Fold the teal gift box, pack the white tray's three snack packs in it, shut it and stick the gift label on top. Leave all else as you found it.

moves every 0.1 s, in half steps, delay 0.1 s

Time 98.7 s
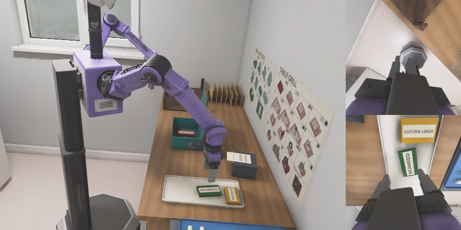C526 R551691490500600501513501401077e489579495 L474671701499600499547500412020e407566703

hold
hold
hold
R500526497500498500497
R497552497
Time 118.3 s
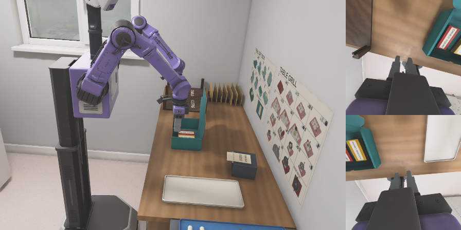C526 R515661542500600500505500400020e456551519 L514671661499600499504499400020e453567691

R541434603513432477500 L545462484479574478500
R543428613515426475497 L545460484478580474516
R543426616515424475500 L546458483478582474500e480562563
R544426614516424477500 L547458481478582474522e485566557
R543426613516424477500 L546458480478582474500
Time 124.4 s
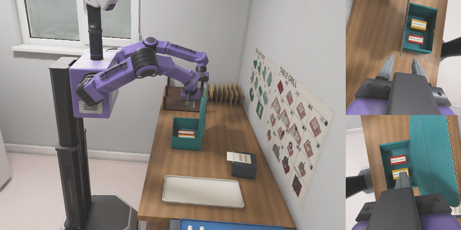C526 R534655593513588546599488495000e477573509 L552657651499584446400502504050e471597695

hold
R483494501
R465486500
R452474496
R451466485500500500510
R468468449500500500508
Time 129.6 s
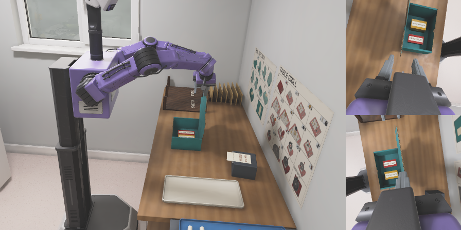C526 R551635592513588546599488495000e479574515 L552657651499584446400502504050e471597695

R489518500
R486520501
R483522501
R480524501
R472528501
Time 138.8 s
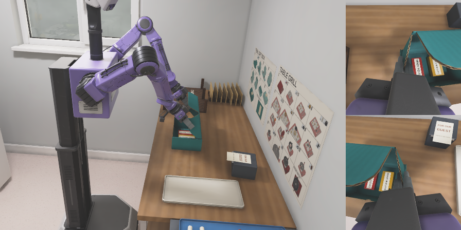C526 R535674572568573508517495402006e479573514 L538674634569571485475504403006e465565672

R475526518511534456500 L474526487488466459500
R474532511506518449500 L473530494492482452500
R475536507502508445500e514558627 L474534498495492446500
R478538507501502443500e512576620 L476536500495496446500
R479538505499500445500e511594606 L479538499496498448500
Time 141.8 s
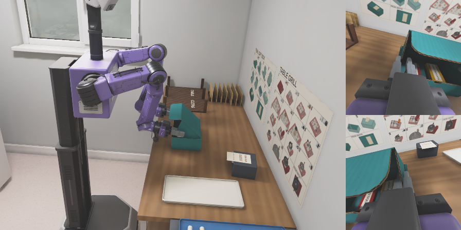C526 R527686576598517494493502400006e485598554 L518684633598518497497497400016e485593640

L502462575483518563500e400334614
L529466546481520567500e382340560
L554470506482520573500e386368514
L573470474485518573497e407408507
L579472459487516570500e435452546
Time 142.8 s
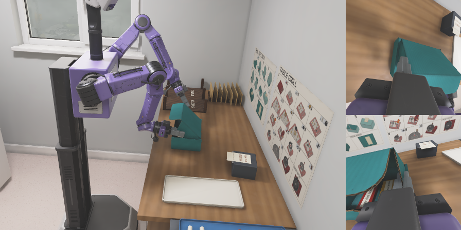C526 R527686575598517491491502400007e485598554 L537672633543584466489468406000e463570685

L551494400483518560500e588598472
L527518362481516553500
L502538333484516547500
L482552339485512537500
L470550379488510525500
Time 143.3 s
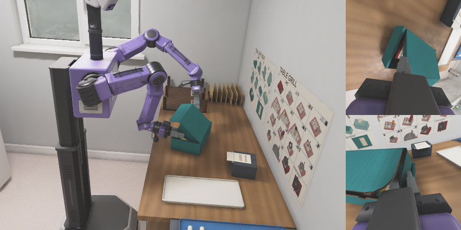C526 R526687572597518485485502401031e486599554 L547672616506590457495458410000e479587674

R503496514498486496500 L471542437
R497498506498490496515e501502499 L478524480
hold
hold
R501500499500500500500
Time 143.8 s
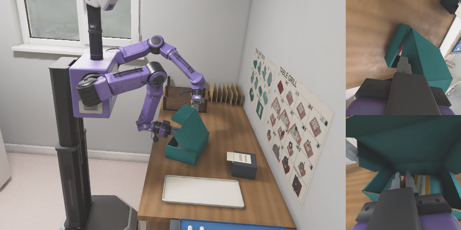C526 R526686577599516494493502400015e485599554 L542678604498588453495453412000e482590670

hold
L499500499
hold
hold
R455492502500500500497e499502504 L515476519500502500500
R411484505500502500494e498506509 L531452534500506500500
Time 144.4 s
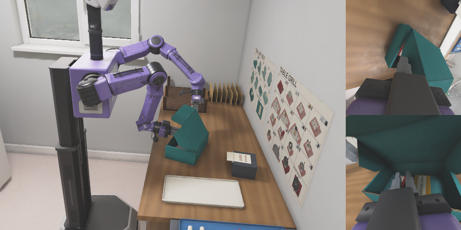C526 R527686576599516494493502400015e486599554 L542678603497588453495453412000e482590670

R382476510500506506500e499506504 L554434530500516500500
R386470514499516510500e497500506 L566432512500528500500
R410468515499530521500e501492493 L576438491500534500500
R437468512497544530500 L579444483500534500500
R452466513497554538500 L559460483500526500500
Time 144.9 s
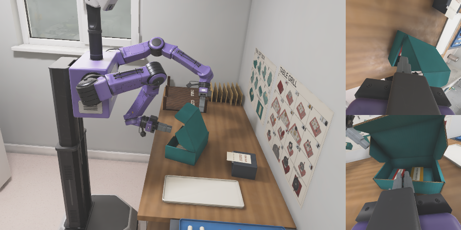C526 R507682579597521487486502401008e485599554 L552667607492588454484453413000e484594666

R457462517496560543492 L532476489500516500500
R458456521498560547500
R461448521499558548500
R475436521511540553500
R494420519524516557500
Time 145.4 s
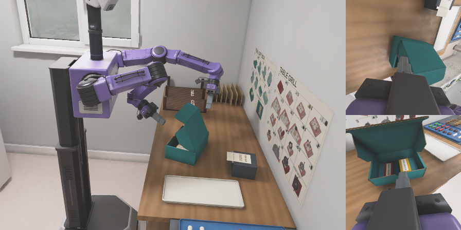C526 R498674582574546452450490414000e487597549 L559661605486588455474453416000e488602654

R511406515538494559500
R519396512546482559500e516502338
R517414505537484545500e508512374
R511446502522490526500 L500500500
R507478501509496511500
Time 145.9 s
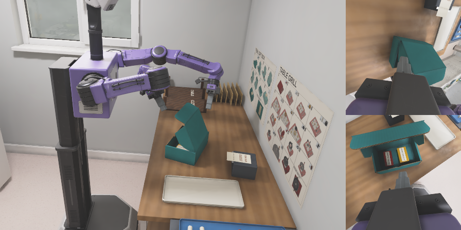C526 R499655585546583467455490411000e490596521 L559661605486588455474453416000e488602654

hold
hold
hold
R499500499
hold
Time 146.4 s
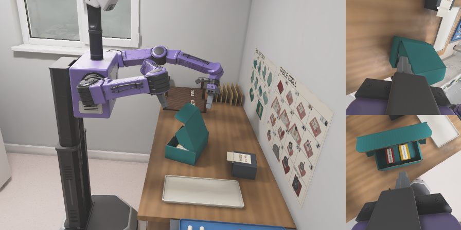C526 R500653586544585470456491411000e490596520 L560662605486588455474453416000e488602654

R496500502
R494502500
hold
L499500499
hold
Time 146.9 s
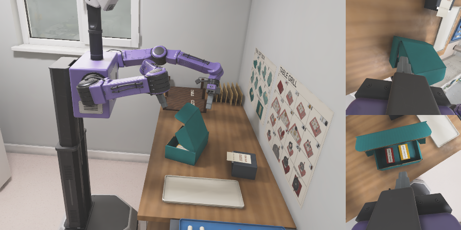C526 R499653586544584470456491411000e490596520 L560662605486588455474453416000e488602654

hold
hold
L487486452500508500500
L472476403500514500500
L452472363500516500500
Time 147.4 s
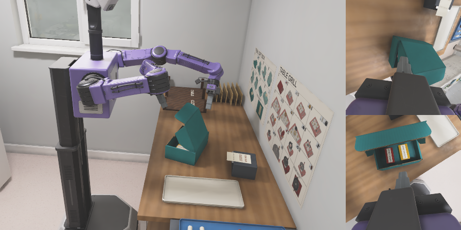C526 R499654586544584470456491411000e490596520 L559661602485588455473453416000e488602654

L437478352501514499500
L423490356
L417502372
L429514415
L450524460
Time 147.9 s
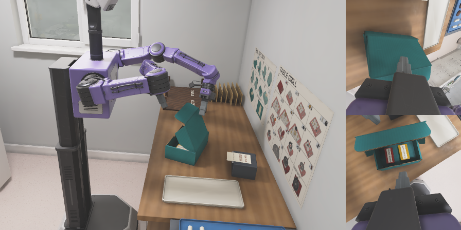C526 R499653585544584470456491411000e490596520 L543658572482589457466454418000e485594642

L473532491
L483538504
L490542505e506516514
L492544503
L494550503
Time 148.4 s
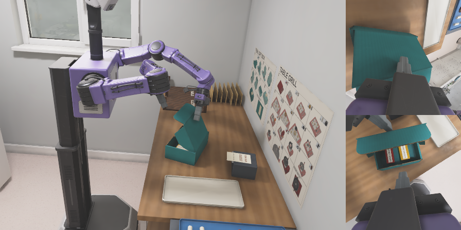C526 R499653586544584470456491411000e490596520 L540664571483588457466453418000e485593645

L497554500
L503546500
R504500498503498500500 L504544498
R518506489517494508500 L504542498
R537516480535488516500 L506538497
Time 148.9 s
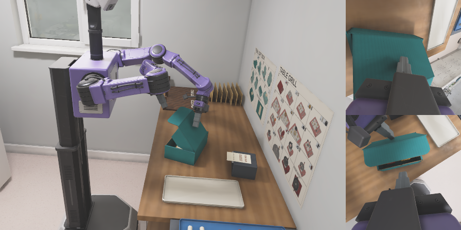C526 R500654585544585472457493410000e490597519 L540674571482588457466453418000e487599644

R554530474546484521500 L507530495
R557538471548482522500 L508520494
R543530480535486516500
hold
hold
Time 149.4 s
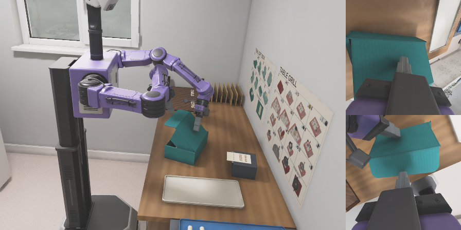C526 R509659581534594500466513407000e486613497 L541678570482589457466454418000e487602643

R500500503
R500500500
L500500500
hold
hold
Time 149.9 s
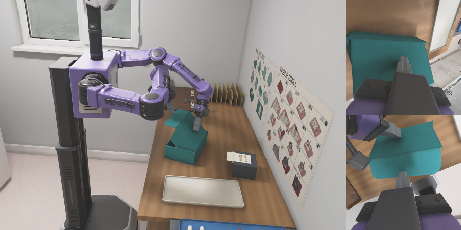C526 R509659581534594501466513407000e486613497 L541678571482588457466453418000e487602643

R503500500
hold
hold
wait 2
R496518502 L499500501
R492538503e500526500 L494498503
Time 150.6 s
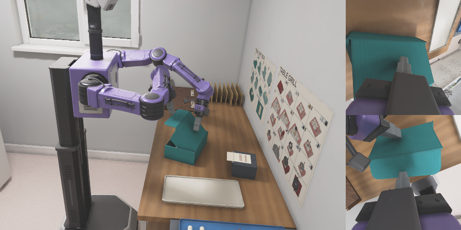C526 R509659581534594501466513407000e486613497 L541678571482588457466453418000e487602643

R490546502500498500500
R493542502 L494500503
R499536499500498497500
R503538500500500494500
R508540497497500489500
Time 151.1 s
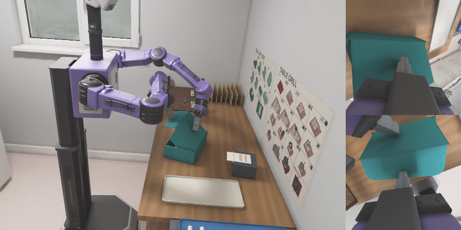C526 R508668581534594501467513407000e486618497 L540678571482588457466453418000e487601643

R514542497494500486500
R520540494492500485500
R525538491492500485500
R526532489494500486500
R526526489495500487500 L500502500
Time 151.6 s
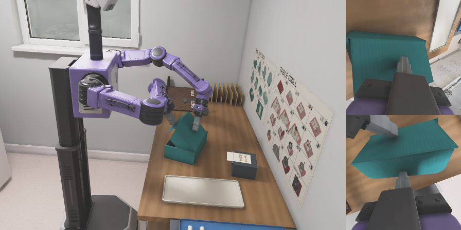C526 R511675580543590497468513406000e486620498 L540678571482588457466453418000e487601644

R518524492497500492500e499512499 L497506500
R508524497498500493500e499518501 L493510502
R500532500 L490514505
R494538503 L487518505
R492544503 L487522505
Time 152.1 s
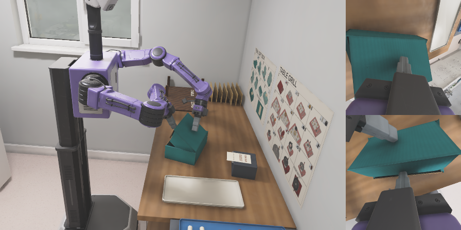C526 R513682579548587496469512406000e486623498 L539680572483588457466453418000e487601645

R492548503 L487524505
R494546503 L490524505
R497542500 L492524503
R500528500 L492524503
R500514500 L494524503
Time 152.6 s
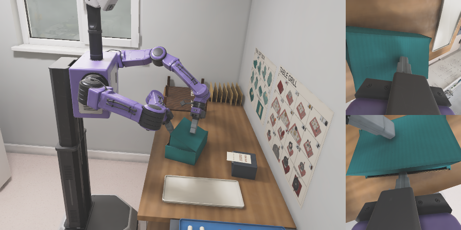C526 R512690580548587495469512406000e486627499 L537683572483588457466453418000e487601646

R492506503 L494526503
R479496508 L494526503
R458468513500502506500 L494528503
R441436514502502515500e506478505 L496526502
R446408497504504537500 L496526502
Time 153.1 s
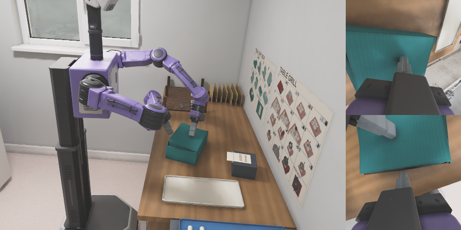C526 R508689581547588496468512406000e486627500 L536688573482588457466453418000e488603646

R458398478508504553500 L499524501
R478422474508504548500 L499522501
R491454483 L500518500
L500514500
R500496500 L500510500
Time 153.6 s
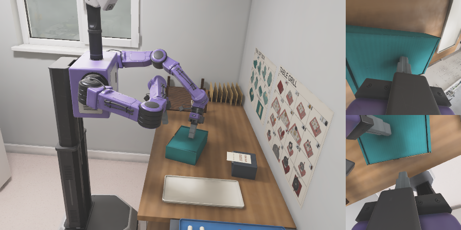C526 R501673578523597499464507407000e485622495 L536691573483588457466453418000e488605645

L500500500
L500490500
L500474500
L499464501
L497466500
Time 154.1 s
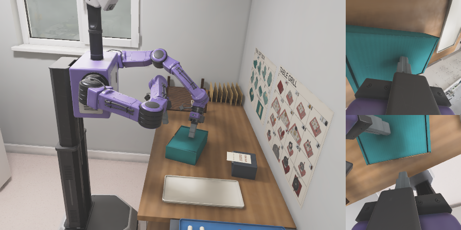C526 R501673578522598499463507407000e485622495 L536688573482588457466453418000e488603646

hold
hold
hold
hold
hold
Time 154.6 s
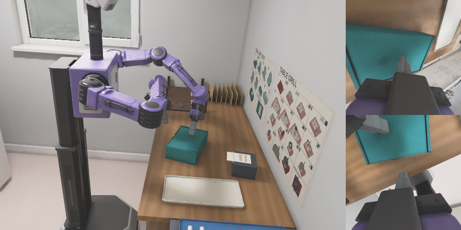C526 R501673578522598499463507407000e485622495 L535686573482588457466453418000e488601646

hold
hold
L500500503
R499500501
hold
hold
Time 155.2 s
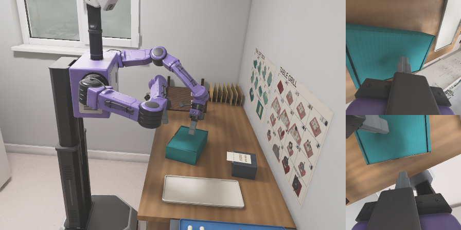C526 R501673578522598499463507407000e485622495 L535686573482588457466453418000e488601646

hold
hold
R534508463486478492526 L513468531
R568516429471456481540 L528438564504498498500
R598522403458438475540e480458457 L548430601517496494500
R606520399454432471513e477460457 L560448621529496489500
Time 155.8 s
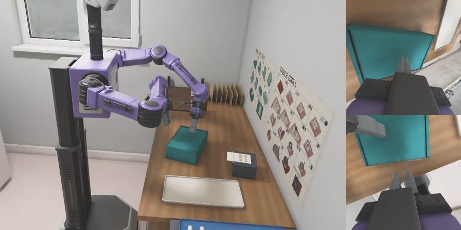C526 R505674574526596495473503404033e484619493 L537682577483589457466454418000e487599649

R611514404451430471500e477468460 L568466633538496486500
R612506411452430469500 L570476630540496486500
R611502421452430469500 L552484597529498489500
R610500430452432469500 L529492554517498494500
R609500440452432469500
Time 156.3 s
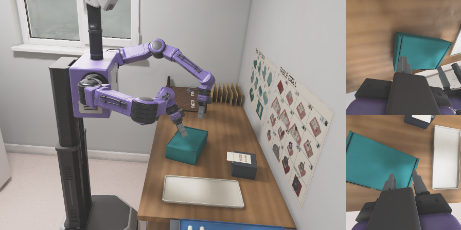C526 R527677555550585484518471406046e479612485 L550674601492597477466476409000e485592652

R607500449452430469500 L503500506
R602498458452430469500e488470489
R595500468452430469500e494454500
R590502477452430469500e502446513
R587510480452430469500e505446518
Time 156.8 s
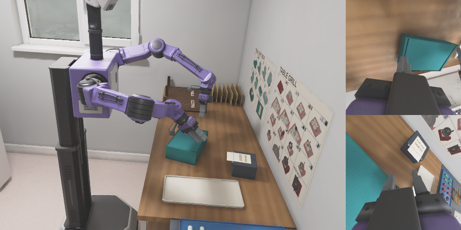C526 R549677545574567489547437438046e476607481 L551674604493598480466479409000e485591652

R590532474452430469500e515462531
R591556467455434472500e524484539
R565554470468452481500e521500530
R536536482481472491500e512504517
Re505500507
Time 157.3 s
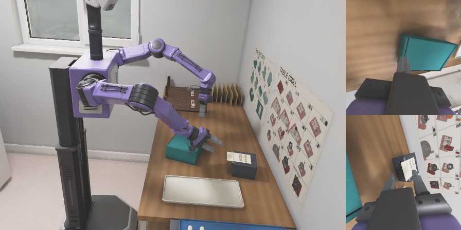C526 R567685538587549508550414488046e480601487 L551674604493598480466479408000e485591652

R500502500
hold
hold
R521512498
R544520494
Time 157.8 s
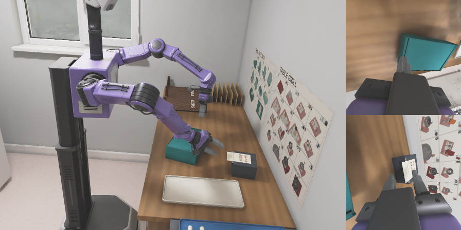C526 R568686538587548510549413491046e480601488 L551673604493598480466479409000e485591652

R563524490
R567518489
R555512491
R537504493500500500492e507518510
R520498496
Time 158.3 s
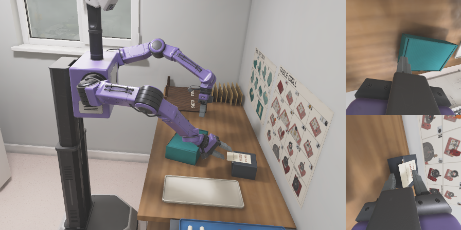C526 R579689536587549510549414491046e483605493 L551674604493598480466479409000e485591652

R508496497500500500476
hold
R500496500500500500486
R500494500
R497496500
